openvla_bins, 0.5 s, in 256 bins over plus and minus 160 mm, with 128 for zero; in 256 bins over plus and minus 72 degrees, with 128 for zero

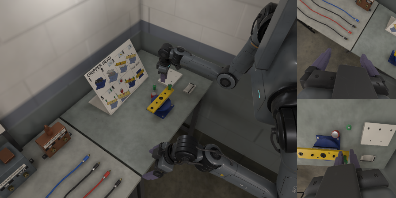R 95 -126 1376, 0 65 76, 35 -71 61, 22. L 7 249 855, -55 44 71, 23 -74 64, 94. Base. Camera 1116, 0 -65 -76

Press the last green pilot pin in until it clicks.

90 133 184 128 128 128 61 128 128 128 128 128 128 255 128 128 128
